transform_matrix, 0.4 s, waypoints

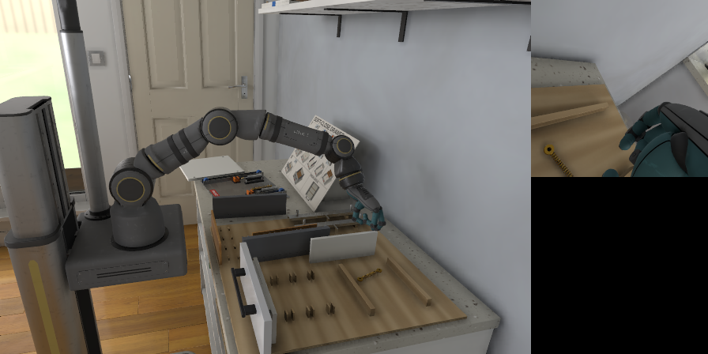R 635 -170 145, -1 0 -100, 42 -91 -1, 14, tips 14 22 90, 14 60 92, 5 37 63. Base. Camera 159 -933 627, 24 90 -37, 97 -25 2
matrix: 0.909 0.416 -0.012 0.635 0.417 -0.909 0.004 -0.170 -0.009 -0.009 -1.000 0.145; gripper: 0.014; thumb: 0.014 0.022 0.090; index: 0.014 0.060 0.092; middle: 0.005 0.037 0.063
base: 0.000 0.000 0.000

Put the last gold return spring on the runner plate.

matrix: 0.941 0.337 -0.003 0.646 0.337 -0.941 0.002 -0.196 -0.003 -0.003 -1.000 0.054; gripper: 0.009; thumb: 0.014 0.024 0.090; index: 0.015 0.050 0.090; middle: 0.005 0.037 0.061
